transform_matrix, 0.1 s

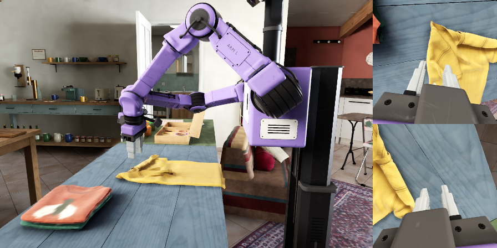R 662 -115 912, 14 2 -99, 94 -33 12, 27. L 544 96 921, 7 -20 -98, -20 -96 19, 36. Base. Camera 223 941 1197, 15 -97 -19, -99 -15 0
right matrix: 0.321 0.937 0.138 0.662 0.945 -0.327 0.022 -0.115 0.066 0.124 -0.990 0.912; gripper: 0.027
left matrix: 0.978 -0.198 0.070 0.544 -0.180 -0.962 -0.203 0.096 0.108 0.186 -0.977 0.921; gripper: 0.036
base: 0.000 0.000 0.000

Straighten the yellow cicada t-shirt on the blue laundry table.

right matrix: 0.321 0.937 0.139 0.662 0.945 -0.326 0.022 -0.115 0.066 0.124 -0.990 0.912
left matrix: 0.925 -0.378 0.030 0.517 -0.369 -0.917 -0.153 0.070 0.085 0.131 -0.988 0.916
